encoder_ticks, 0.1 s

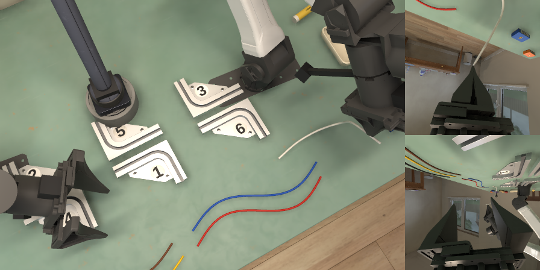R joints 48 -45 157 9 76 -22, 221 -81 96, 37 79 -49, -93 32 -20, 75. L joints -20 -38 130 46 89 -2, 282 379 151, 63 21 -74, -31 95 0, 0. Camera 366 43 763, -29 12 -95, 40 92 0
2594,1535,3837,2145,2908,1803,75,1817,1617,3532,2567,3057,2030,0

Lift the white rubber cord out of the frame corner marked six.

2594,1535,3837,2145,2908,1803,75,1729,1620,3621,2479,3003,1970,0
